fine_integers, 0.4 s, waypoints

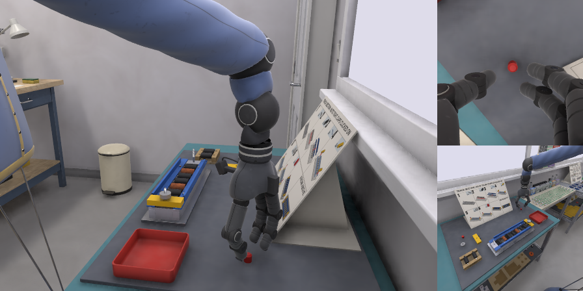R 780 -360 57, 0 1 -100, 72 70 0, 37, tips 0 -31 177, 15 32 178, -15 25 178. Base. Camera 665 -941 442, 8 95 -30, 100 -8 1
77967,-36036,5703,-12210,-28924,-88,3714,0,-3090,17668,1517,3249,17832,-1517,2499,17792,0,0,0

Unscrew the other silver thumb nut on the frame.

73149,-31184,11879,-14584,-27740,-25,3066,0,-2690,17668,1517,2578,17819,-1517,2610,17796,0,-2,-3
